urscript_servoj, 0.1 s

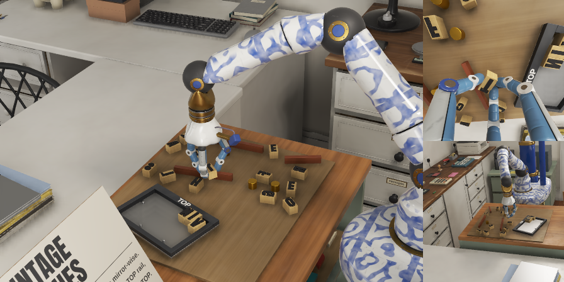R joints 19 42 37 84 -27 64 -31, 584 42 73, -1 -1 -100, 59 81 -1, 19, tips 0 -27 146, 10 7 146, -11 7 147. Torso joints 508. Base. Camera -111 1139 988, 44 -72 -54, -87 -50 -5
servoj([0.3329, 0.7337, 0.6450, 1.4661, -0.4713, 1.1100, -0.5395])
rq_move(221)
set_thumb([0.000, -0.027, 0.146])
set_index([0.010, 0.007, 0.146])
set_middle([-0.011, 0.007, 0.147])
set_torso([0.508])
set_base([0.000, 0.000, 0.0000])

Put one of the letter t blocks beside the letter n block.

servoj([0.1591, 0.7676, 0.5245, 1.3487, -0.3988, 1.1365, -0.0673])
rq_move(248)
set_thumb([0.000, -0.022, 0.144])
set_index([0.010, 0.005, 0.146])
set_middle([-0.010, 0.002, 0.146])
set_base([0.000, 0.000, 0.0001])
